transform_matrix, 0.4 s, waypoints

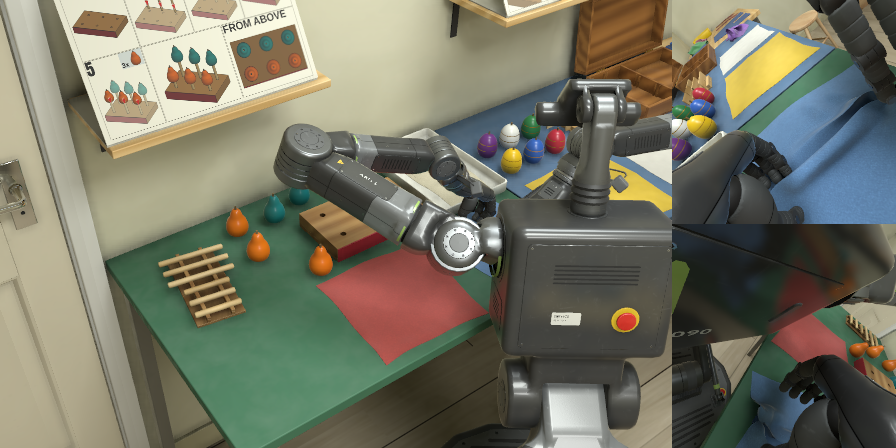R 241 25 73, -1 1 -100, -56 83 1, 60, tips 15 9 125, 21 84 126, 4 85 125, -13 85 122, -27 87 110. L 367 139 18, -7 2 -100, -51 86 5, 33, tips 15 -22 124, 21 -70 126, 4 -71 125, -12 -71 122, -28 -76 110. Base. Camera -971 414 1083, 78 2 -62, 2 -100 0
right matrix: -0.831 -0.555 -0.014 0.241 -0.555 0.832 0.005 0.025 0.008 0.012 -1.000 0.073; gripper: 0.060; thumb: 0.015 0.009 0.125; index: 0.021 0.084 0.126; middle: 0.004 0.085 0.125; ring: -0.013 0.085 0.122; little: -0.027 0.087 0.110
left matrix: -0.855 -0.514 -0.066 0.367 -0.516 0.856 0.015 0.139 0.048 0.047 -0.998 0.018; gripper: 0.033; thumb: 0.015 -0.022 0.124; index: 0.021 -0.070 0.126; middle: 0.004 -0.071 0.125; ring: -0.012 -0.071 0.122; little: -0.028 -0.076 0.110
base: 0.000 0.000 0.000

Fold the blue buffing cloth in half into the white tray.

right gripper: 0.061; thumb: 0.015 0.010 0.125; middle: 0.003 0.085 0.126; ring: -0.013 0.084 0.122
left gripper: 0.020; thumb: 0.015 -0.028 0.124; index: 0.021 -0.061 0.126; middle: 0.004 -0.063 0.125; ring: -0.012 -0.062 0.122; little: -0.028 -0.070 0.110
base: 0.000 0.000 -0.001
